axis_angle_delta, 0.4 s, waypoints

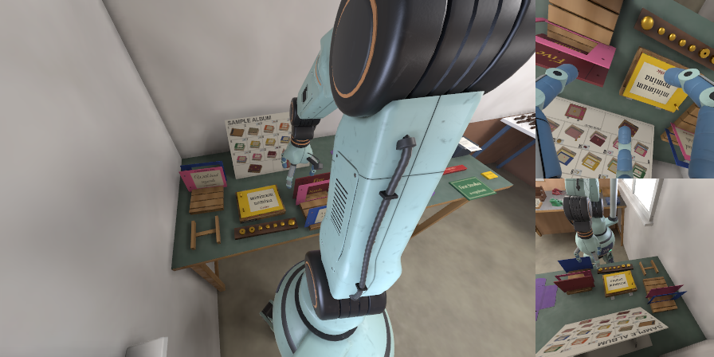R 282 -224 231, 0 0 -100, 61 79 0, 103, tips 0 -65 147, 49 28 147, -50 29 147. Base. Head -43 50. Camera 26 157 731, 47 -45 -76, -69 -73 0

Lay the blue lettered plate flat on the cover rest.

position: -6.5 -4.4 1.7; rotation: -0.05 0.05 -1.00 39.1; gripper: 7.2; thumb: 0.0 1.4 0.0; index: -1.6 -1.0 0.0; middle: 1.6 -0.9 0.0
base: 0.0 0.0 0.0
head: 0.1 0.0
